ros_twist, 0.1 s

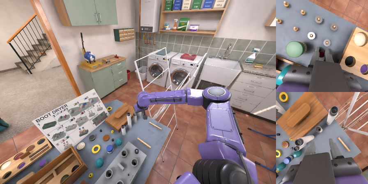R 556 -305 174, 34 -4 -94, -11 -99 0, 48. L 599 614 19, 33 26 -91, 62 -79 0, 21. Base. Camera 125 -44 744, 69 -41 -59, -50 -86 0

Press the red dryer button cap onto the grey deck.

right_twist: {linear: {x: 0.000, y: 0.000, z: 0.000}, angular: {x: 0.00, y: 0.00, z: 0.00}}
right_gripper: {position: 0.048}
left_twist: {linear: {x: -0.003, y: -0.006, z: 0.119}, angular: {x: 0.00, y: 0.01, z: -0.35}}
left_gripper: {position: 0.000}
cmd_vel: {linear: {x: 0.000, y: 0.000}, angular: {z: 0.00}}
